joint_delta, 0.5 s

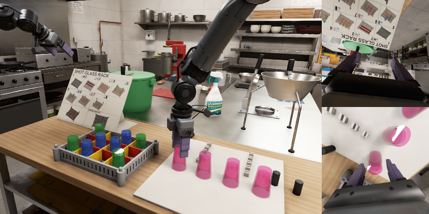R joints 52 63 -115 103 -33 -27 -10, 253 -358 935, 0 0 -100, -77 -64 0, 61. L joints -29 56 -2 137 -12 -53 66, 423 309 1216, 77 0 -64, 0 100 0, 94. Torso joints 716. Base. Camera -406 -550 1307, 88 36 -31, 38 -92 3

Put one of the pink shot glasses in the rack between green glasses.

R489489500482513504495467 B500500500
